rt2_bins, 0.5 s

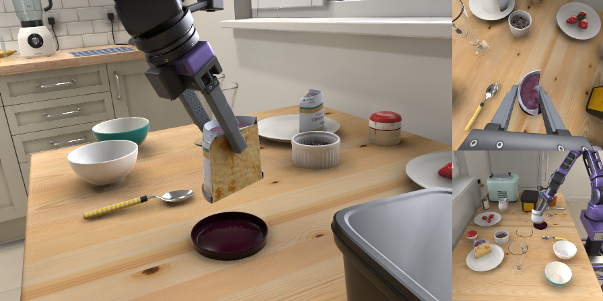R 413 31 128, 43 14 -89, 32 -95 0, 42. Camera 224 -433 293, 36 87 -34, 91 -40 -7

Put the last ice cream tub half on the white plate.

0 194 189 160 135 114 172 141
